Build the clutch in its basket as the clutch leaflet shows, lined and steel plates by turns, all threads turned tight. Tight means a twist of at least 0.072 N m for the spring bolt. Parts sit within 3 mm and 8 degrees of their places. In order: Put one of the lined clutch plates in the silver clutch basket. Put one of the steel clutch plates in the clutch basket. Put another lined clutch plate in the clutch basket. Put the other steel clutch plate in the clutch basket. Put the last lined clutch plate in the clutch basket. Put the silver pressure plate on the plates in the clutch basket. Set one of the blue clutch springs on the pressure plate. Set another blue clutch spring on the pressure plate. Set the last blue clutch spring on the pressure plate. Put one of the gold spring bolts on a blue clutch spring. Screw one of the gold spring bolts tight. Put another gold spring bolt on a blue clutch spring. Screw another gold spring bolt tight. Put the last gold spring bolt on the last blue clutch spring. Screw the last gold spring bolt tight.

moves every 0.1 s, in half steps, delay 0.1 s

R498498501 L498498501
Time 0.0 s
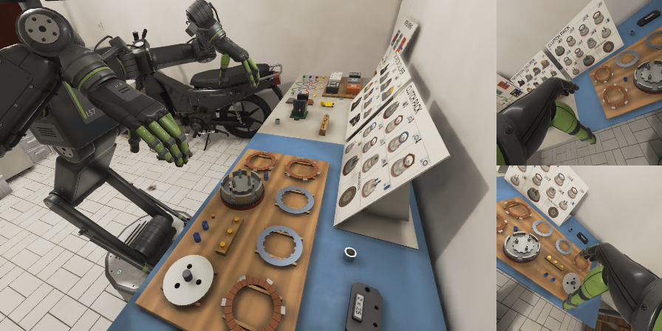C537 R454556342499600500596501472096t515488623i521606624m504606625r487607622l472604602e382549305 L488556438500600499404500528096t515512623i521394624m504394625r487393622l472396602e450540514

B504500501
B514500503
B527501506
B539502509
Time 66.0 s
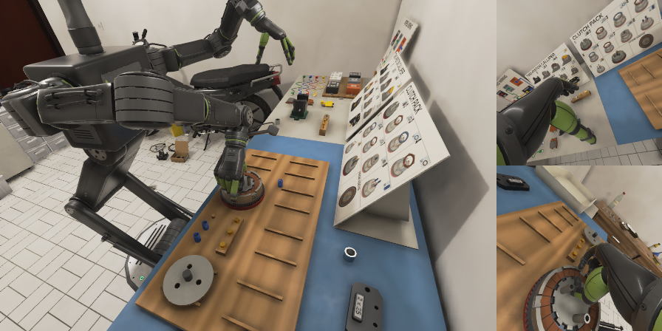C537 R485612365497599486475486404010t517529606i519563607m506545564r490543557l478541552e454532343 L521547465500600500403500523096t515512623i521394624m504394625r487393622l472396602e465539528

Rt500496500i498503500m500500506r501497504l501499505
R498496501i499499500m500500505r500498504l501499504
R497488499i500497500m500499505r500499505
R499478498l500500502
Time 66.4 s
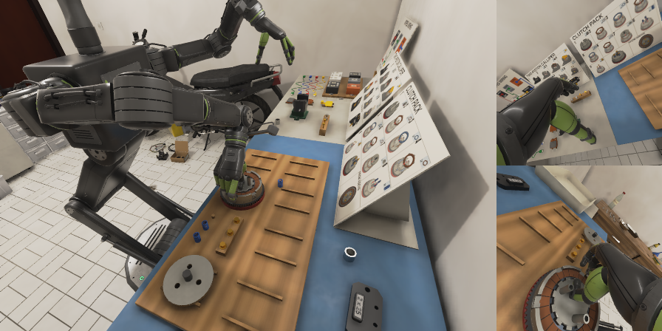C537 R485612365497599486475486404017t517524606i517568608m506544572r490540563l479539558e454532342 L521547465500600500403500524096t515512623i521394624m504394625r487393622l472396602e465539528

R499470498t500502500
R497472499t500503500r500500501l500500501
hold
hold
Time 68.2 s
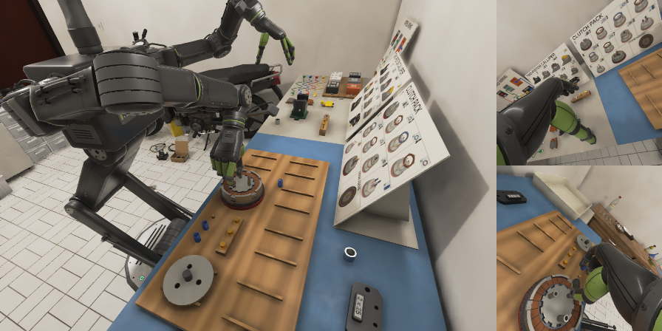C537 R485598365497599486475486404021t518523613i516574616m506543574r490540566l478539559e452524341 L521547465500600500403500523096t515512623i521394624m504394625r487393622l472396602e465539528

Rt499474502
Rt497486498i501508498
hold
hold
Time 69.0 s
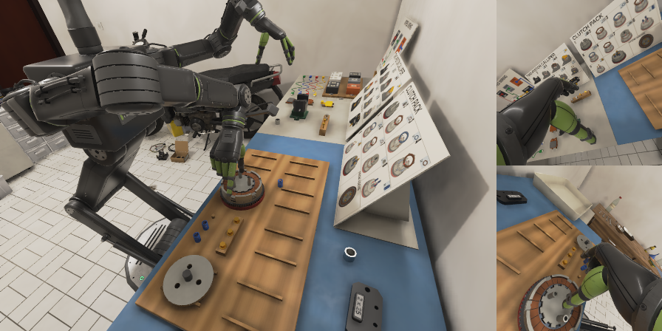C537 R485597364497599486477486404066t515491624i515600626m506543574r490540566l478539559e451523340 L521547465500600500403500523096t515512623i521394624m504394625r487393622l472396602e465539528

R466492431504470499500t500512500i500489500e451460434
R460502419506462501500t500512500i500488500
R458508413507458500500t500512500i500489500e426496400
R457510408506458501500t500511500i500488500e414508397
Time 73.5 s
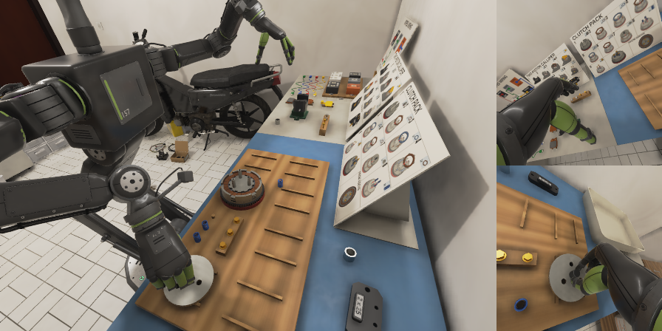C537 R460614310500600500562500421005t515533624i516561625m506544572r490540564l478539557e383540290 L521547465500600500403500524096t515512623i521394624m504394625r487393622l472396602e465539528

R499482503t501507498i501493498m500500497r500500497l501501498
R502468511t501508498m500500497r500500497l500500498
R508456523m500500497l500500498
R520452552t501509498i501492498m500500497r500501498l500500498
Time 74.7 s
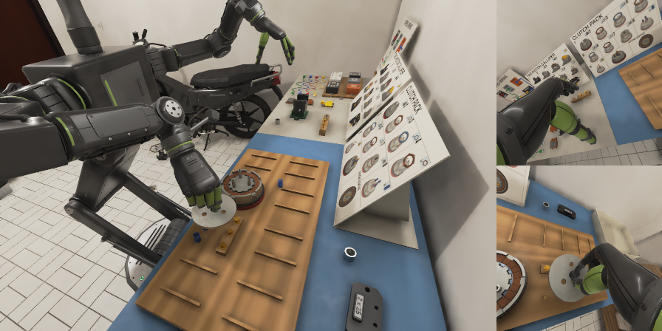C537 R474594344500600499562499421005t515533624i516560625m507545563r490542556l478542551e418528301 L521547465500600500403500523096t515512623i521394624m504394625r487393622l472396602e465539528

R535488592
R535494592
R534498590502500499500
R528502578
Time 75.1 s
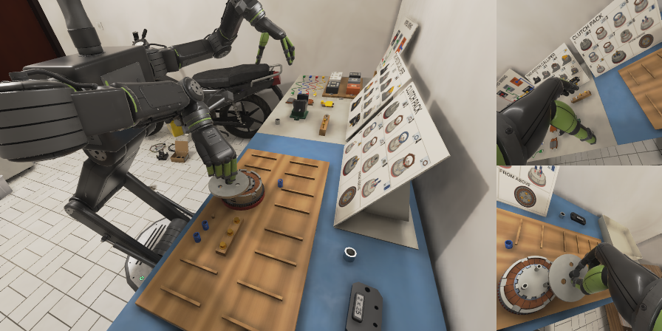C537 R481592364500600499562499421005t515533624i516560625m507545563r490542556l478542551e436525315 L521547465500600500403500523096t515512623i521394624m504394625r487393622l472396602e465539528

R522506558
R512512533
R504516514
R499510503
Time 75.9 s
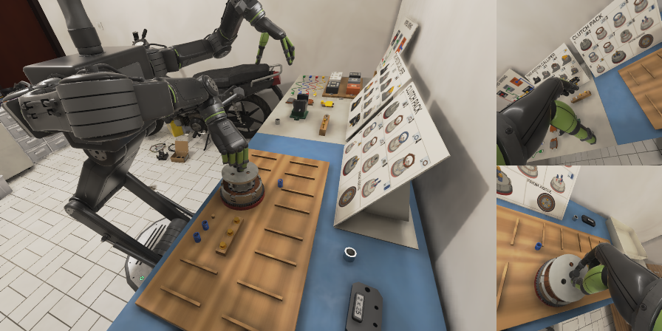C537 R487595378500600500562500421005t515533624i516560625m507545563r490542556l478542551e446528328 L521547465500600500403500524096t515512623i521394624m504394625r487393622l472396602e465539528

hold
R497498495
hold
hold
hold
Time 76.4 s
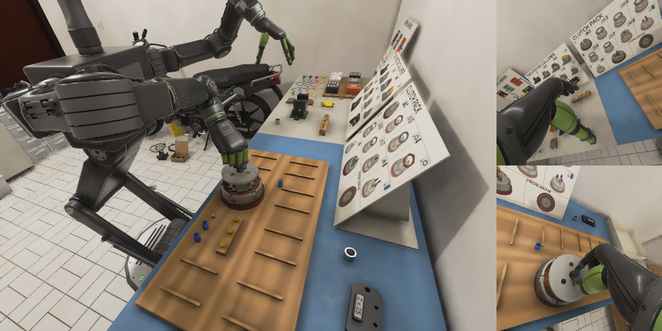C537 R487595377500600500562500421005t515533624i516560625m507545563r490542556l478542551e446528327 L521547465500600500403500523096t515512623i521394624m504394625r487393622l472396602e465539528

R496498498501498497500
R496500498504498495500
R496502498504498495500
R498504497
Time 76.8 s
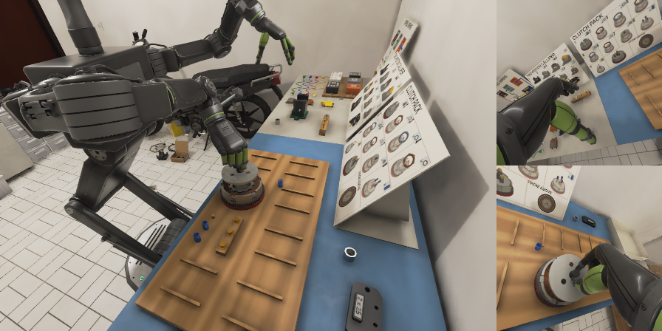C537 R487595377502600501563500422005t515533624i516560625m507545563r490542556l478542551e445528326 L521547465500600500403500523096t515512623i521394624m504394625r487393622l472396602e465539528

R498504497
R499506498
R497506499
R497506499
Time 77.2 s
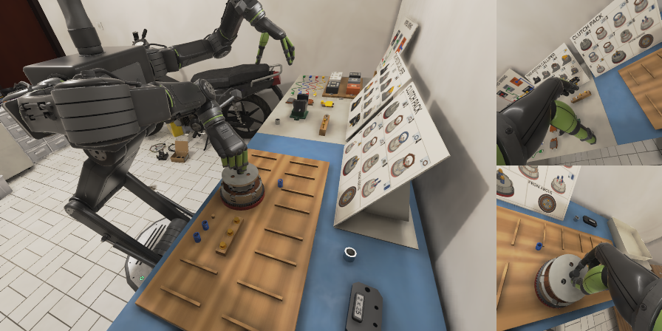C537 R487597377503600502563499422005t515533624i516560625m507545563r490542556l478542551e445529326 L521547465500600500403500524096t515512623i521394624m504394625r487393622l472396602e465539528

hold
hold
hold
R499506498
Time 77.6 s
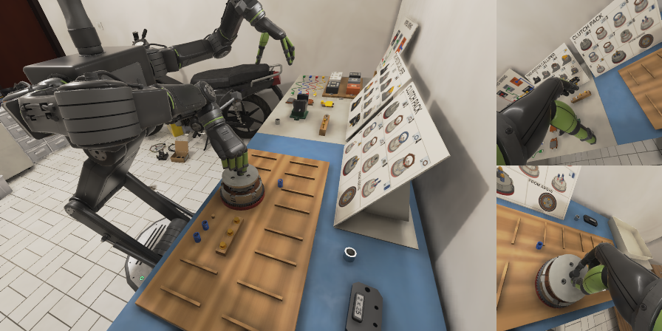C537 R487598377503600502563499422005t515533624i516560625m507545563r490542556l478542551e445529326 L521547465500600500403500523096t515512623i521394624m504394625r487393622l472396602e465539528

R499516498
R497522499t503512496i501491497m500500499r500501499
R497518499
R496514498
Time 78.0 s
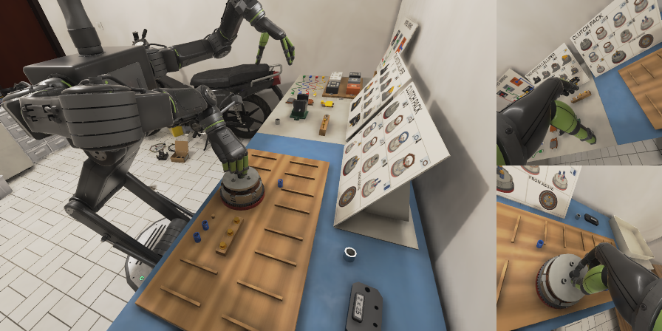C537 R487601377503600502563499422005t515533624i516560625m507545563r490542556l478542551e446531326 L521547465500600500403500523096t515512623i521394624m504394625r487393622l472396602e465539528

R496512498
R497510499t501510497i502489497
R497508499
hold
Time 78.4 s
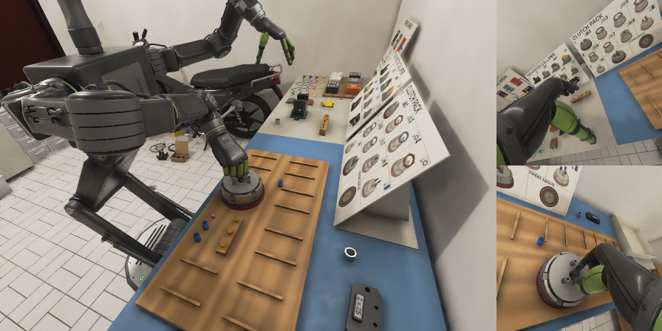C537 R487605377503600502563499422004t516534624i516561625m507545562r490543556l478542551e446533326 L521547465500600500403500524096t515512623i521394624m504394625r487393622l472396602e465539528

hold
hold
R499498498t501509498i501490497
Rt500504499i500496499
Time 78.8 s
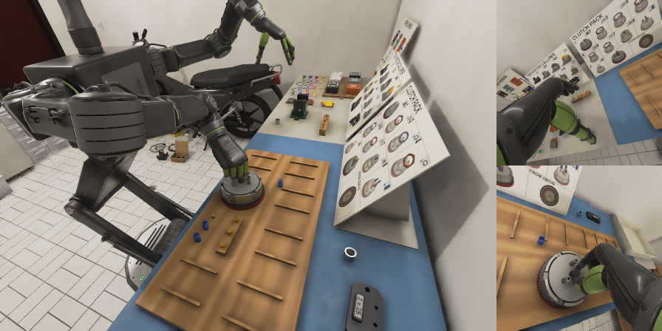C537 R487605377503600502563499422004t516534624i516561625m507545562r490543556l478542551e446533326 L521547465500600500403500524096t515512623i521394624m504394625r487393622l472396602e465539528

Rt500499500i500501500
Rt500498500i500503500
Rt500496500i500505500
Rt500493500i500506500m500499504r500500503l501498502
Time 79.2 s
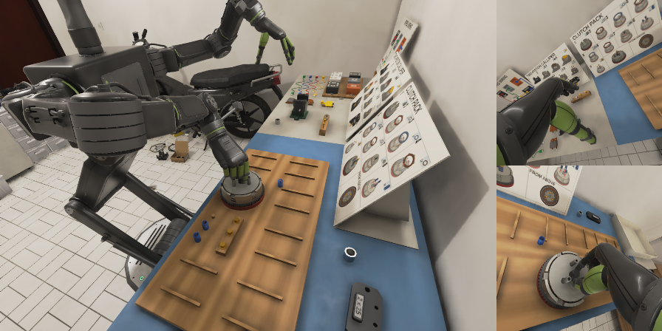C537 R487605377503600502563499422007t515532624i516563625m507545562r490543556l478542551e446534326 L521547465500600500403500523096t515512623i521394624m504394625r487393622l472396602e465539528

Rm500499506r500499504l500499503
Rt500497500m500500507r500498507l500498506
R497496499i499500500m499500506
R497484499m499500505r500500503l500500503
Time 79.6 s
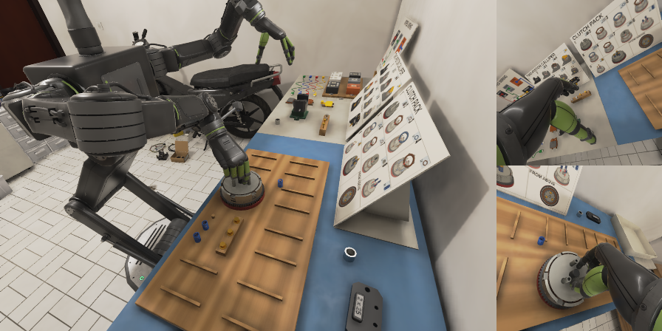C537 R487605377503600502563499422016t515526624i516569626m507544568r490541560l478540555e446533326 L521547465500600500403500523096t515512623i521394624m504394625r487393622l472396602e465539528

R499468498m500500502r500500502l501500502
R517458503500502500500m500500502r500500502
R540458509498506501500
R568472515499508503500m500500502r500500502l500500501
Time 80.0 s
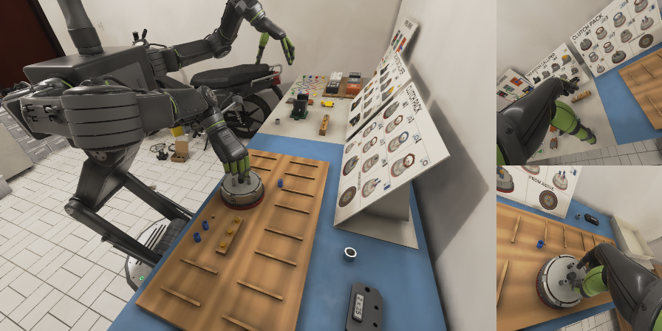C537 R488600377503600502563499422016t515526624i515569626m506544572r490541564l479539559e446531327 L521547465500600500403500524096t515512623i521394624m504394625r487393622l472396602e465539528

R586488520499510503500
R590508519498510501500
R584524518498508501500
R564540513498506501500
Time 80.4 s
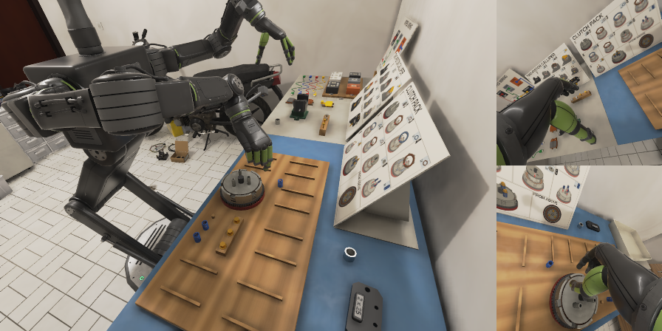C537 R505597382501600500557500418016t515526624i515568626m506544574r490541566l478539560e452531338 L521547465500600500403500523096t515512623i521394624m504394625r487393622l472396602e465539528

R542548508500506500500
R521542503
R510530501
R502516499
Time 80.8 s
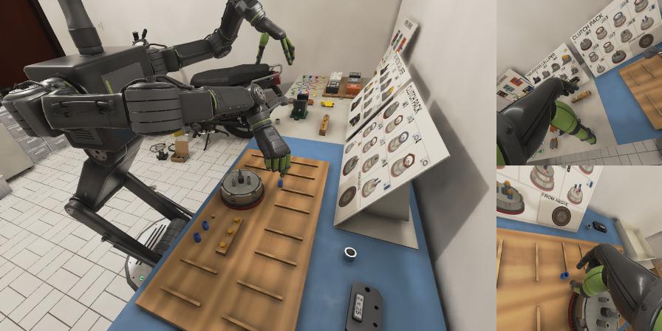C537 R516606384499600500554500416016t515526624i515568626m506544574r490541566l478539560e456537347 L521547465500600500403500523096t515512623i521394624m504394625r487393622l472396602e465539528

hold
hold
hold
R502516499
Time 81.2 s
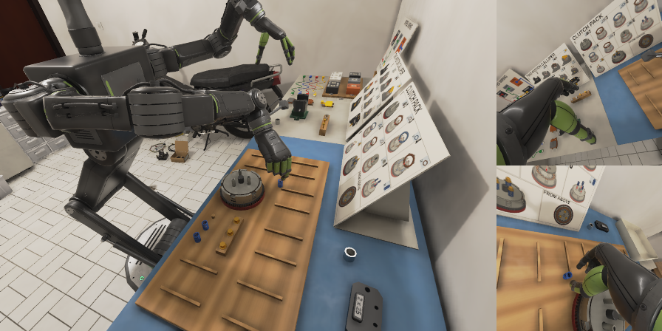C537 R516609384500600500554500416016t515526624i515568626m506544574r490541566l478539560e456539347 L521547465500600500403500524096t515512623i521394624m504394625r487393622l472396602e465539528

R503534498
R502536499
R502526499
R499514498
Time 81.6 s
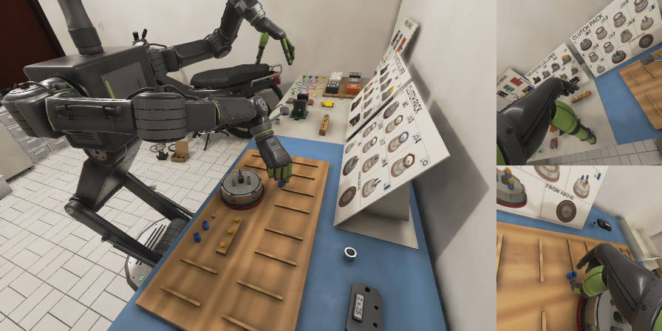C537 R517614384500600500554500416016t515526624i515568626m506544574r490541566l478539560e457542348 L521547465500600500403500523096t515512623i521394624m504394625r487393622l472396602e465539528

hold
hold
Rt500505500i500494500
hold
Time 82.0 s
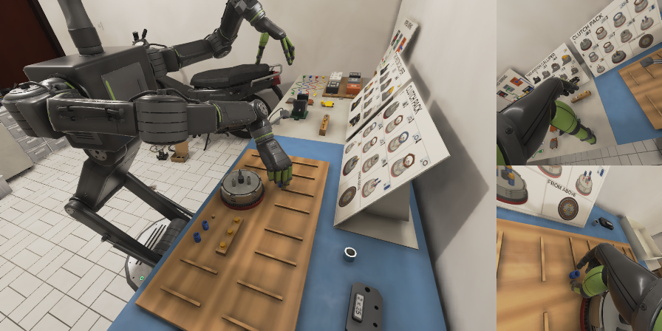C537 R517616384500600500554500416015t515526624i515568626m506544574r490541566l478539560e457543349 L521547465500600500403500523096t515512623i521394624m504394625r487393622l472396602e465539528

Rt499505500i500494500
Rt500504500i501494500
Rt500504500i501494500
Rt500504500i501494500
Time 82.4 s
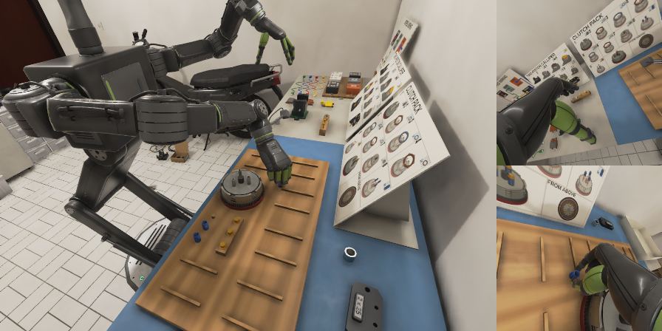C537 R517616384500600500554500416006t515532625i516560626m506544574r490541566l478539560e457543349 L521547465500600500403500523096t515512623i521394624m504394625r487393622l472396602e465539528

Rt500503499i500496499r500500499
Rt501508498i501492497m500500498r500500498l501500498
Rt501512496i502488495m500500497r500500497
Ri502489496m500500497r500500497l501500497
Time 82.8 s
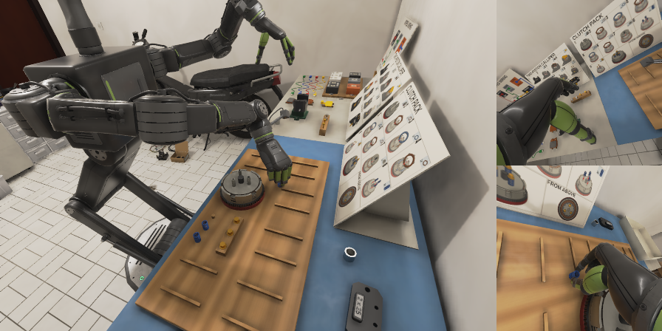C537 R517616384500600500554500416004t515532625i516558626m506544573r490541565l479539559e457543349 L521547465500600500403500523096t515512623i521394624m504394625r487393622l472396602e465539528

Rt501514496i502488496m500500497r500500497
R497490499t501513496m500500497r500500497l501500498
R496480498m500500497r500500497l500500498
R491462497500502500500
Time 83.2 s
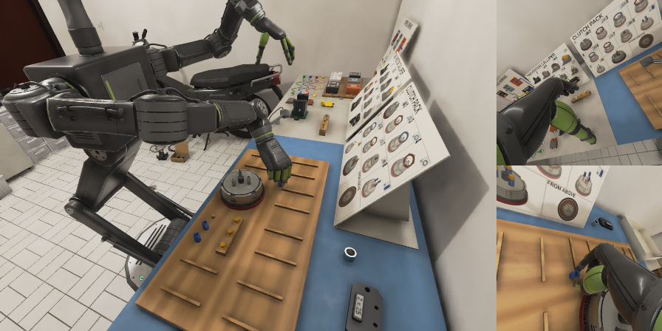C537 R517615384500600500554500416003t515533624i516558626m506544569r490540561l479539556e457543349 L521547465500600500403500523096t515512623i521394624m504394625r487393622l472396602e465539528

R481444493500506500500m500500497r500501497l500500498
R465426487500514500500
R448418480500520500500m500500497r500501497l500501498
R429428473500526500500
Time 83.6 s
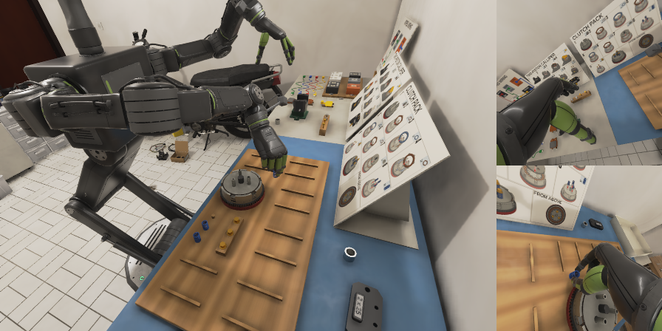C537 R512603382500600500547500412003t515533624i516559626m507544566r490541558l479539553e455536345 L521547465500600500403500524096t515512623i521394624m504394625r487393622l472396602e465539528

R419448470500530500500m500500497r500501498l500501498e479452466
R423474472501528502500e480452475
R434496474501524502500e484456487
R457512483499518503500e492478496
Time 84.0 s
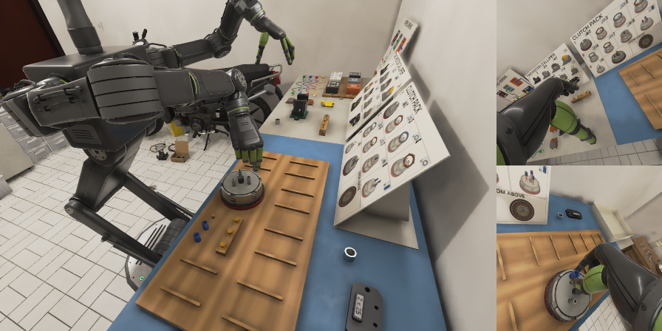C537 R497594376501600500529500404003t515533624i516559626m507544563r490542556l478541551e451526338 L521547465500600500403500524096t515512623i521394624m504394625r487393622l472396602e465539528

R477516491
R491512497501504502500
hold
hold
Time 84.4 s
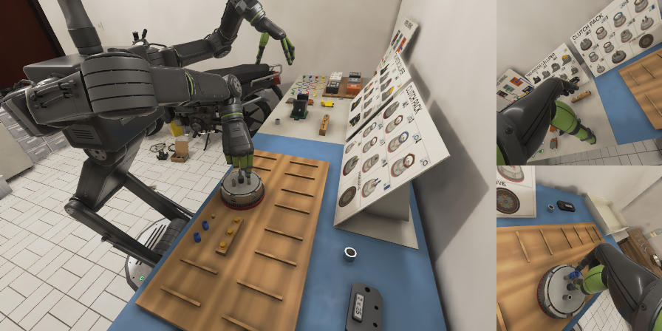C537 R493596374500600500523500403003t515533624i516559626m507544563r490542556l478541551e450524337 L521547465500600500403500523096t515512623i521394624m504394625r487393622l472396602e465539528

hold
R497500499
R497502499
R499504498
R499504498
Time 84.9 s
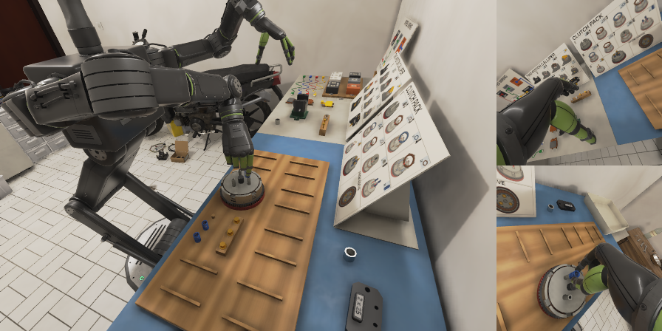C537 R493597375500600500523500403003t515533624i516559626m507544563r490542556l478541551e450524337 L521547465500600500403500524096t515512623i521394624m504394625r487393622l472396602e465539528

R497504499t503512497m500501500r499501500l500501500
R496504498
R496506498
R499506498
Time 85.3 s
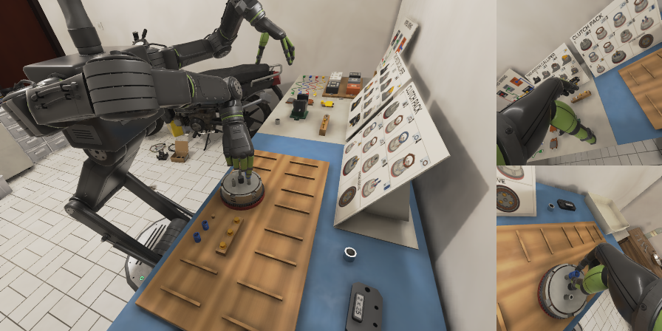C537 R493598375500600500523500403004t516533625i516559626m507545563r490543556l478542551e450525337 L521547465500600500403500523096t515512623i521394624m504394625r487393622l472396602e465539528

R499504498
hold
hold
hold
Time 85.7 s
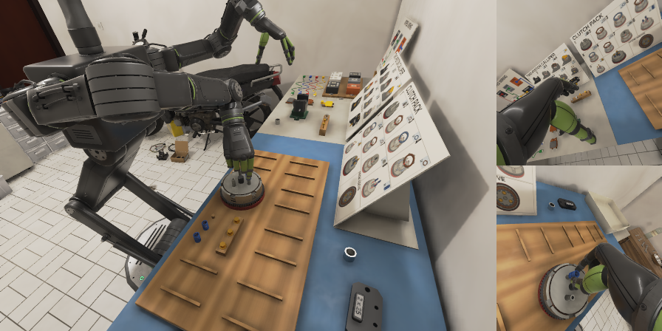C537 R493599375500600500523500403004t516533625i516558626m507545563r490543556l478542551e451526337 L521547465500600500403500523096t515512623i521394624m504394625r487393622l472396602e465539528

R497506499t500512496
R497516499
R497520499
R499516498
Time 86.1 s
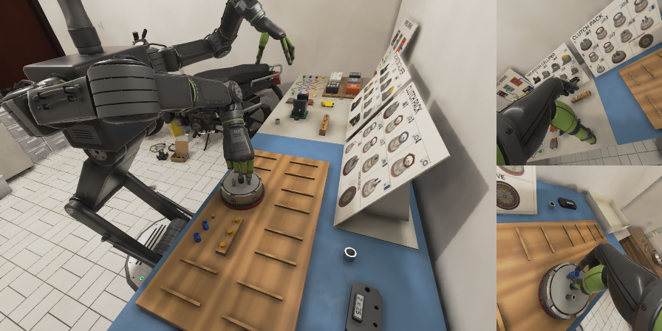C537 R493601375500600500523500403004t516533624i516558626m507545563r490543556l478542551e451527337 L521547465500600500403500523096t515512623i521394624m504394625r487393622l472396602e465539528

R499512498
R497508499
hold
hold
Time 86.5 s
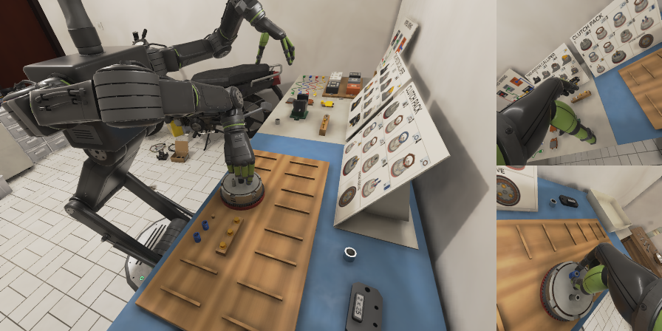C537 R493604375500600500523500403004t515533624i516558626m507545563r490543556l478542551e451528338 L521547465500600500403500523096t515512623i521394624m504394625r487393622l472396602e465539528

Rt501509497i501491497
Rt500503499i500497499
Rt500499500i500501500
Rt500497500i500503500
Rt500495500i499505500
Rt500492500i499510500m500498503r500499502l501498502
Rt500495500i499507500m500499504r500498506l501497503
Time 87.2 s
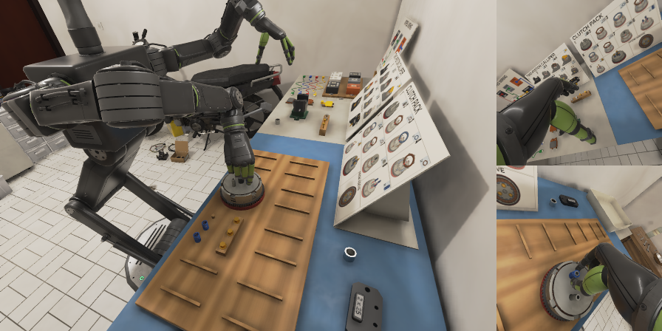C537 R493604375500600500523500403009t515529624i516562626m507545563r490543556l478542551e451529338 L521547465500600500403500523096t515512623i521394624m504394625r487393622l472396602e465539528

Rt500498500m500499507r500499504l501498505
Rm500500504
Rr500500502l500500503
R498494497m500500502
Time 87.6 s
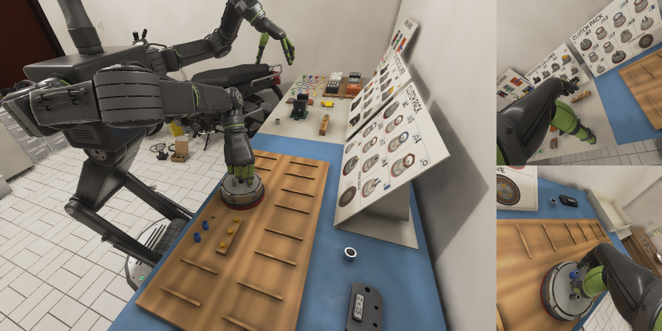C537 R493604375500600500523500403017t515525624i515569626m507544569r490541561l479539556e451529338 L521547465500600500403500524096t515512623i521394624m504394625r487393622l472396602e465539528

R498480497r500500502l500500502
R495466496500498500500m499500502r500500502
R479462483500494500500m499500502r500500502l501500502
R461466464500488500500m500500502r500500502
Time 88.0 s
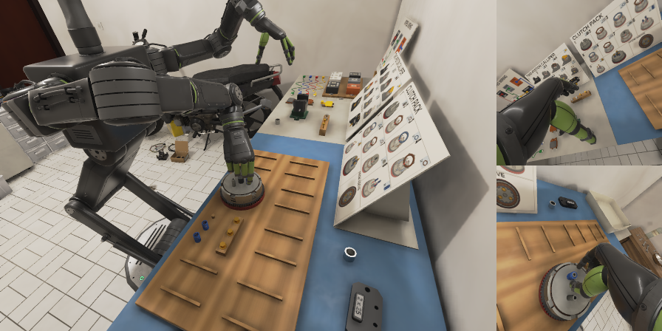C537 R493601374500600500523500403017t515525624i515569626m507543571r490541563l478539558e451526337 L521547465500600500403500524096t515512623i521394624m504394625r487393622l472396602e465539528

R444478446500484500500m500500502
R435492435500480500500m500500502r500499501
R431504433500478500500
R432512435500480500500
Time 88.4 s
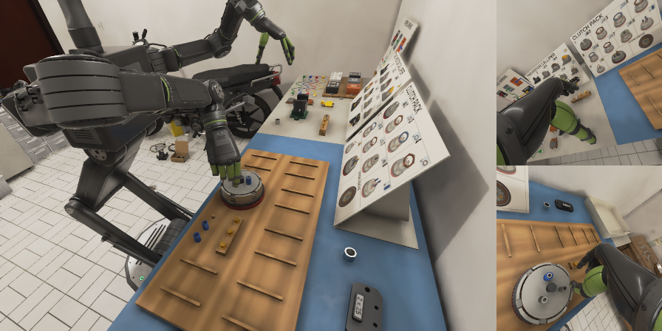C537 R482596364500600500534500406016t515525624i515569626m506543573r490541565l479539560e442522323 L521547465500600499403500524096t515512623i521394624m504394625r487393622l472396602e465539528

R434526438500480500500
R441538441498482501500
R450540451498486501500
R461534464500488500500
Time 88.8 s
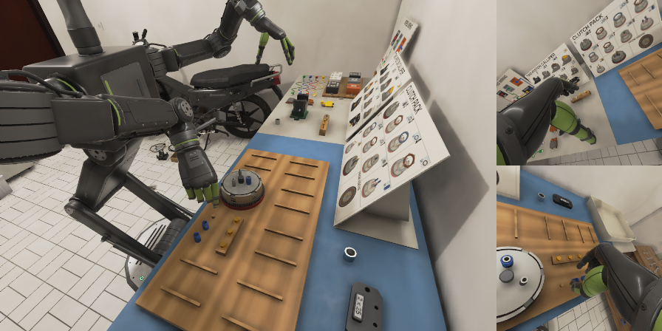C537 R469602351500600500548500412016t515525624i515569626m506543574r490540566l479539560e428524308 L521547465500600499403500523096t515512623i521394624m504394625r487393622l472396602e465539528

R474526476500492500500e474510479
R485520488
R494510494
hold
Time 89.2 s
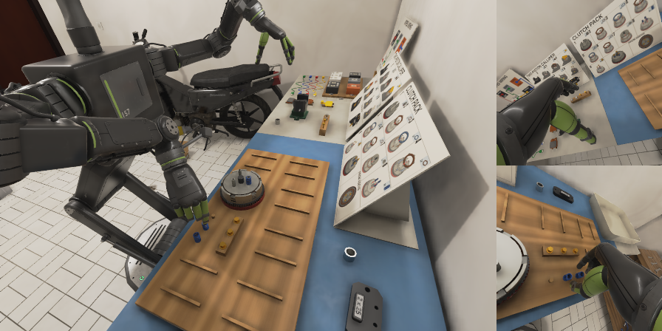C537 R463608345500600500553500415016t515525624i515569626m506543574r490540566l479539560e422527303 L521547465500600500403500524096t515512623i521394624m504394625r487393622l472396602e465539528

hold
hold
R498516501
R501534502
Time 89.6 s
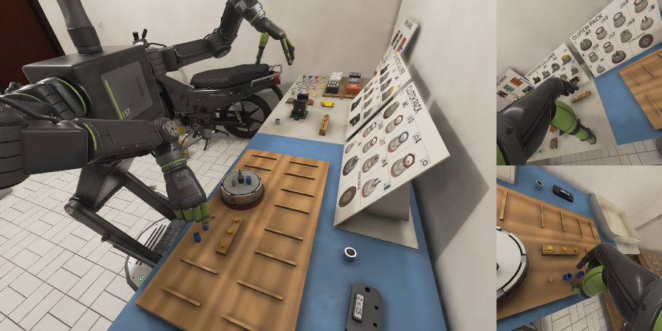C537 R463609345500600500553500415016t515525624i515569626m506543574r490540566l479539560e421528303 L521547465500600500403500524096t515512623i521394624m504394625r487393622l472396602e465539528

R501538502
R500528500500498500500
R497514499
hold
